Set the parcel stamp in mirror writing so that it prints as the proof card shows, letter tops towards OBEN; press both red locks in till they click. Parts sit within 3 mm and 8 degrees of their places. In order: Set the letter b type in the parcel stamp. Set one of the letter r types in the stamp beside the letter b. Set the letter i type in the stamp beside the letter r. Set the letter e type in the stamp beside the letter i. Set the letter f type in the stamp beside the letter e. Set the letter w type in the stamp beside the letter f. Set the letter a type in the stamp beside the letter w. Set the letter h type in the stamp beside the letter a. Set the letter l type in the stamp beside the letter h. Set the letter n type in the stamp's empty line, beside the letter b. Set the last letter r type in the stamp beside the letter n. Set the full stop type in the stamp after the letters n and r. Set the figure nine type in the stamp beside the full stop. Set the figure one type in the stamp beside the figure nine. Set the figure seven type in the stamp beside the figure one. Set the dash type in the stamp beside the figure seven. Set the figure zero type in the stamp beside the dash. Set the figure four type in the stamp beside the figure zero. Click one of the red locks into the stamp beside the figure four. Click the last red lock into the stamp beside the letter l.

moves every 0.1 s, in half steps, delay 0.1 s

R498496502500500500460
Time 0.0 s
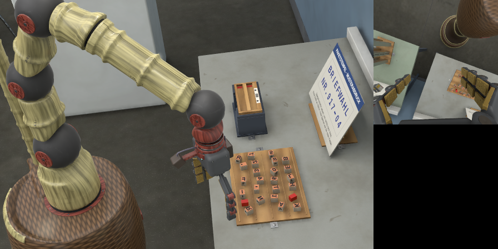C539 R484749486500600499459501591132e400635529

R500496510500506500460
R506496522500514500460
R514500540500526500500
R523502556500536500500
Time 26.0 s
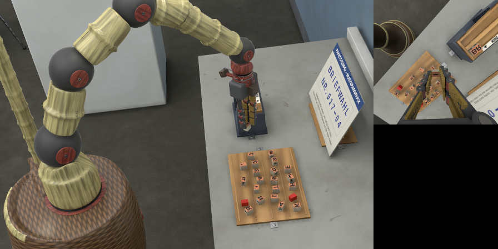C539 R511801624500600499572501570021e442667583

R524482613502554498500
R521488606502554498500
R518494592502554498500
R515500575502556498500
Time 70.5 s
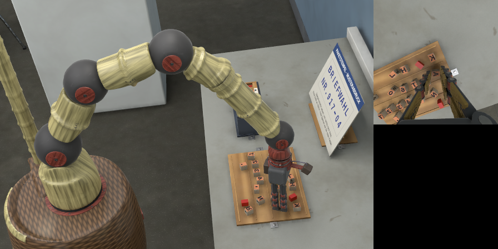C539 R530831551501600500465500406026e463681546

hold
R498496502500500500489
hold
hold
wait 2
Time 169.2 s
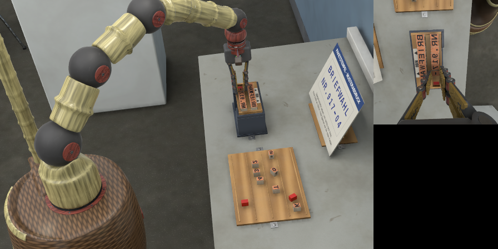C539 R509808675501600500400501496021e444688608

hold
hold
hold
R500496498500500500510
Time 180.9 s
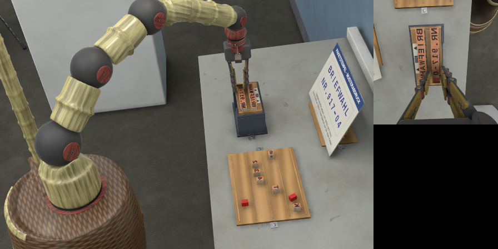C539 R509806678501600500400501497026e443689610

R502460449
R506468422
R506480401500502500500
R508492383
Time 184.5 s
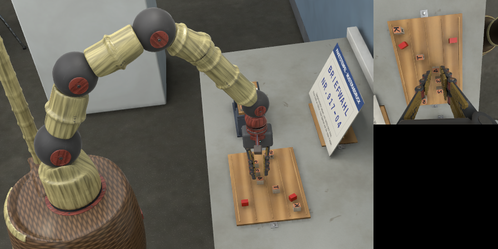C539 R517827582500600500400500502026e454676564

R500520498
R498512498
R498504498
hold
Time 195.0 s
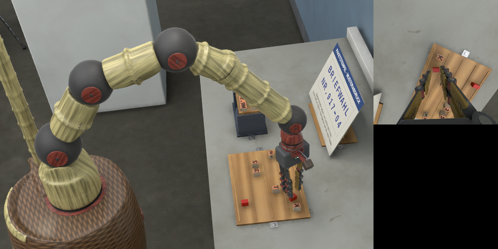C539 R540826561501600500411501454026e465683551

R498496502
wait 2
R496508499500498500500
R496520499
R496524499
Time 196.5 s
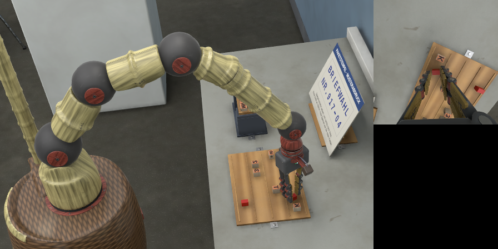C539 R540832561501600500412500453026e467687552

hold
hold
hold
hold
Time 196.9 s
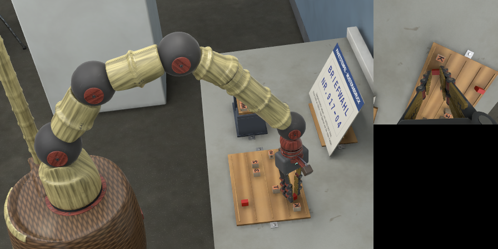C539 R540832561501600500412501453022e467686552

hold
hold
hold
R498488500500500500490
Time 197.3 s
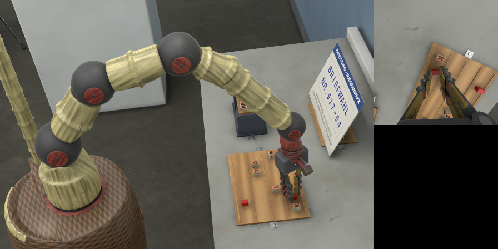C539 R540832561501600500412501453021e467686552

R498474500
R496456507
R492444519
R485438544
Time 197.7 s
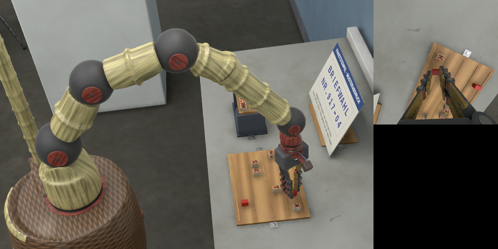C539 R540825562501600500412501453021e464682552

R481438572500504502500
R474442597500508502500
R470448614500510500500
R466452624502512500500
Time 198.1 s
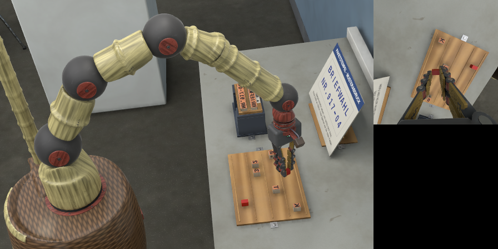C539 R535813580501600500410501457021e458675561

R466456626502512500500
R466460626502512502500
R467464628502512502500
R467466628502514500500
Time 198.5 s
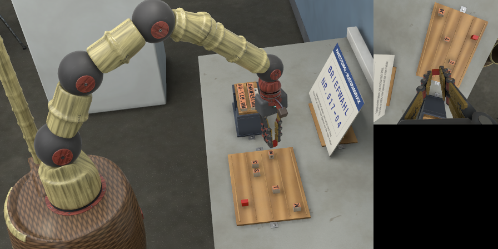C539 R528806606501600500406501465021e452672573

R467470628502514500500
R465472628502512500500
R467474628502512500500
R468478626502512500500
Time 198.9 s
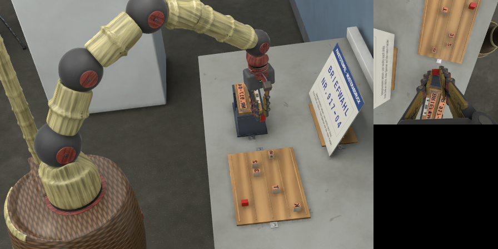C539 R522801633501600500404501474021e447673585

R469478628502512500500
R465484628502512500500
R465486628502514500500
R467490622502514500500
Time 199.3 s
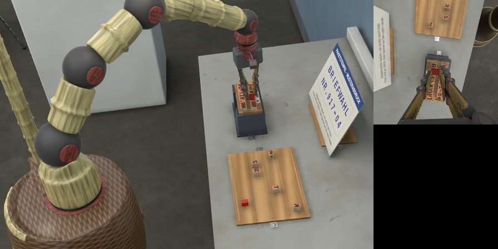C539 R515797660501600499402501483021e444678599

R471494612502512498500
R474502597502512498500
R479508581502512498500
R484514560502510500500
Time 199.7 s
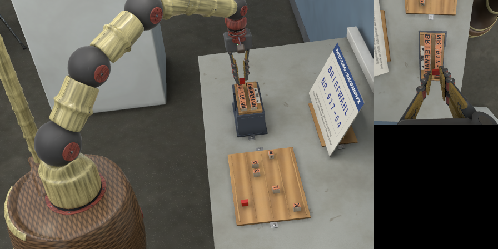C539 R510798681501600499400501492021e442687610

R490516539502510500500
R492516521
R496510507
R498506500
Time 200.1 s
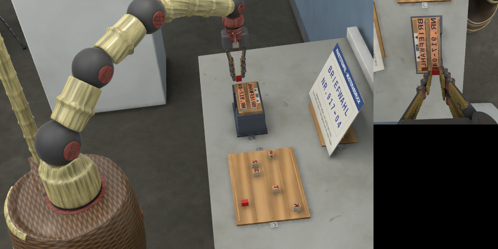C539 R508802687501600500400501496021e442692614

R498500498
hold
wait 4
R499494494
R500494492
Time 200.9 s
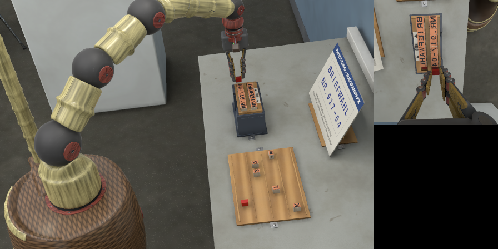C539 R508802687501600500400501496021e442692614

hold
hold
hold
R498508498
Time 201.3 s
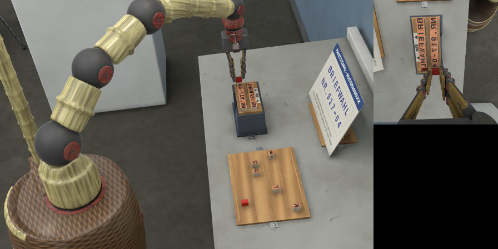C539 R508802687501600500400501496021e442692614

R498518498
R498526498
R498522498
R499516496
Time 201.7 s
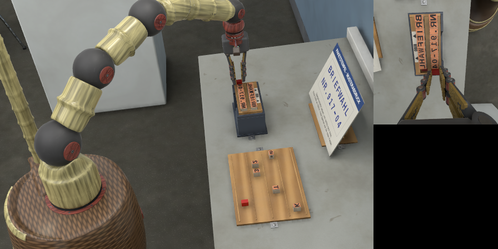C539 R508807687501600500400501496021e443695614

R499510496
hold
hold
hold
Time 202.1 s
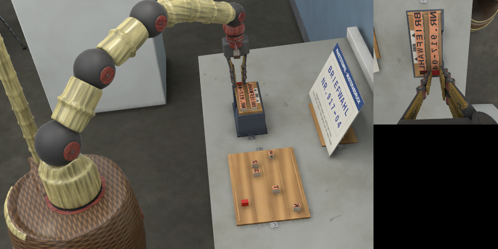C539 R508809687501600500400501496021e443695615

hold
R499502496
R499508496
R499514496
R499518496
R499520496
hold
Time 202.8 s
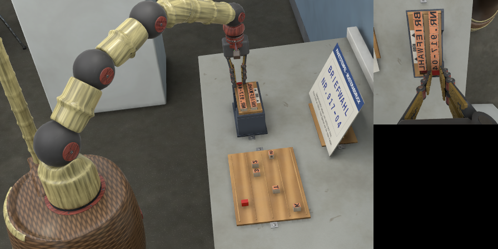C539 R509809687501600500400501496021e444697615

hold
R499506496
R499496496
R499492496
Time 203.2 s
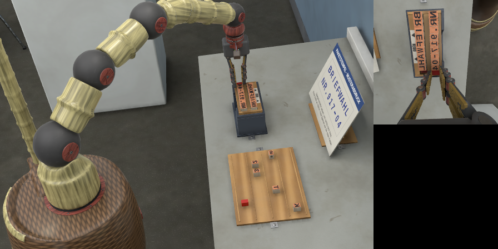C539 R509809687501600500400501496021e444697615

hold
hold
R497492495500500500510
R497492495500500500505
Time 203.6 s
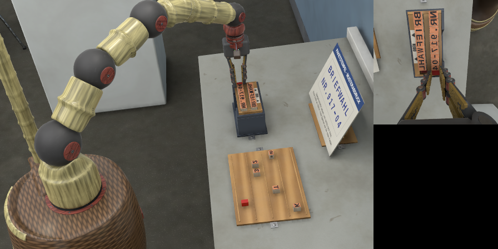C539 R509809687501600500400501496021e444695615

hold
hold
hold
hold
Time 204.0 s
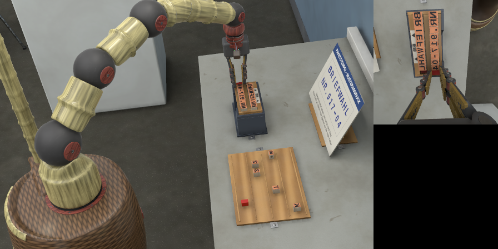C539 R508808687501600500400501496027e443695614

R498496498
R498484498
R500470492
R498464471
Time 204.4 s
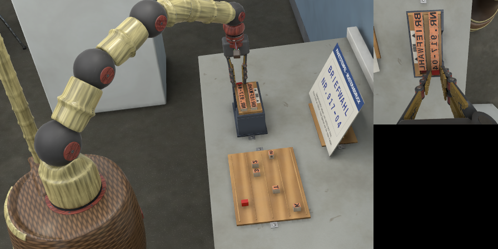C539 R509807687501600500400501496026e443694614

R496468442
R493474415
R493480396
R492490382
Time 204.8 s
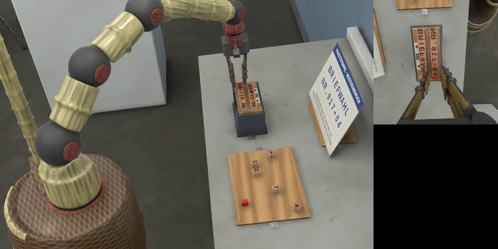C539 R508802674501600501400501496026e441682605

R491496374
R492500370
R492504370
R492506370
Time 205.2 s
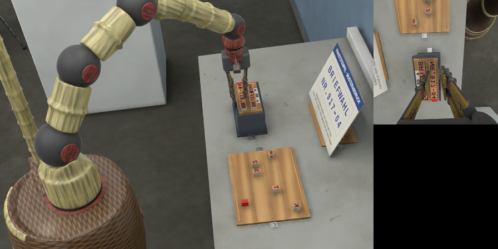C539 R507802649501600501400501496026e440671591

R490510369
R490510369
R490512369
R492516370
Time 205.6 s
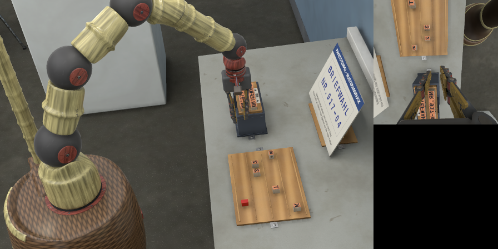C539 R505805623501600501400501496026e439664578

R492520370498498500500
R492520372
R492522372
R491526374
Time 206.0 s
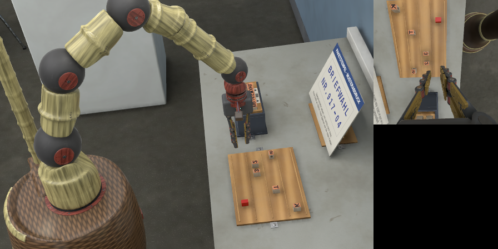C539 R504809597501600501400501495026e439662566

R491532376
R493534384
R495534397
R495534417
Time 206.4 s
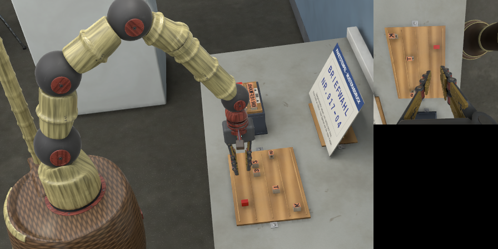C539 R503816573501600501400501495026e442663556

R495534436
R497530456
R498526471498498500500
R499520485
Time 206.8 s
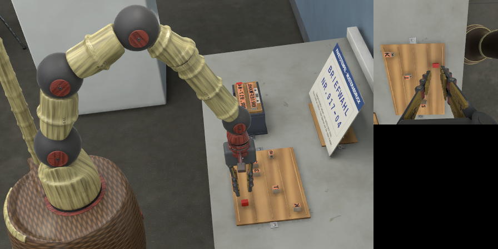C539 R502823561501600501400501495026e446666551

R499512494
R498502500
hold
hold
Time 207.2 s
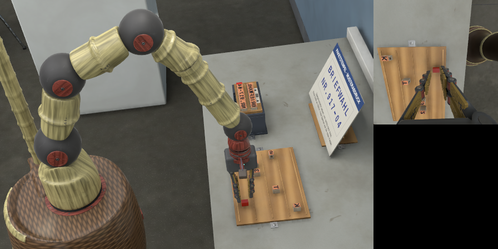C539 R502826559501600500400501494026e447668551

hold
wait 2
R500498502
hold
R498498502
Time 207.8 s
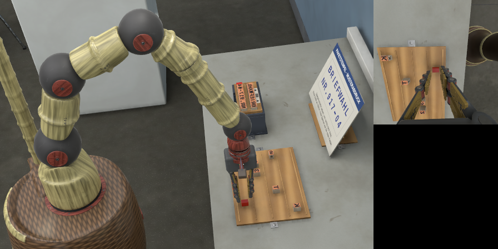C539 R502826560501600500400501494026e447668551

hold
hold
R498508500
R498520500500502500500
R498524500
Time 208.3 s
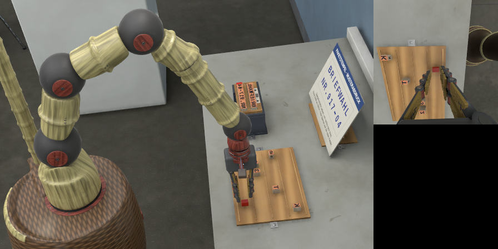C539 R502827560501600500400501494026e448669551

R498520500
R498510500
R498506500
hold
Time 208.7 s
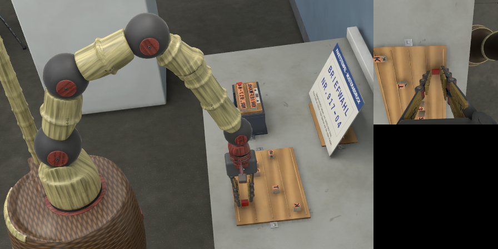C539 R502832560501600500400501495026e450671552

hold
hold
R498496500500500500487
hold
hold
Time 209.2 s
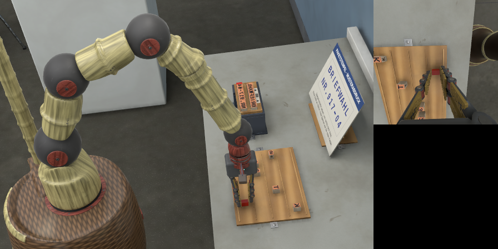C539 R502832560501600500400501495026e450672552

hold
hold
hold
hold
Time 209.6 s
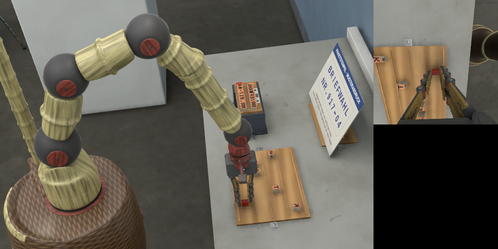C539 R502832560501600500400501495021e450672552

hold
R498496500
R498484500
R498468502
